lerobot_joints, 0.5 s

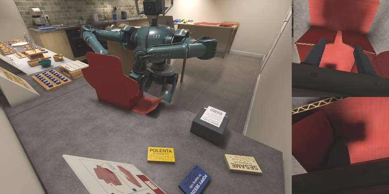R joints 106 25 -115 99 -84 68 -110, 471 -88 23, 10 0 -100, -2 100 0, 0. L joints 102 37 -99 98 103 -79 -32, 470 119 89, 0 -15 -99, 100 -3 1, 57. Torso joints 285. Base. Camera 979 461 480, -71 -40 -58, -49 87 -1
{"right_j1.pos": 105.6, "right_j2.pos": 25.2, "right_j3.pos": -115.3, "right_j4.pos": 99.1, "right_j5.pos": -84.0, "right_j6.pos": 68.2, "right_j7.pos": -110.4, "right_grip.pos": 0, "left_j1.pos": 101.8, "left_j2.pos": 36.9, "left_j3.pos": -99.3, "left_j4.pos": 98.3, "left_j5.pos": 103.1, "left_j6.pos": -79.1, "left_j7.pos": -32.0, "left_grip.pos": 52, "t1.pos": 284.5, "forward.pos": 0.0, "left.pos": 0.0, "turn_left.pos": 0.0}

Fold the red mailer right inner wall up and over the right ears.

{"right_j1.pos": 103.9, "right_j2.pos": 25.0, "right_j3.pos": -115.9, "right_j4.pos": 98.1, "right_j5.pos": -84.2, "right_j6.pos": 67.7, "right_j7.pos": -111.0, "right_grip.pos": 0, "left_j1.pos": 101.2, "left_j2.pos": 36.5, "left_j3.pos": -99.8, "left_j4.pos": 97.7, "left_j5.pos": 103.0, "left_j6.pos": -79.1, "left_j7.pos": -32.4, "left_grip.pos": 52, "t1.pos": 283.8, "forward.pos": -0.1, "left.pos": 0.0, "turn_left.pos": 0.0}
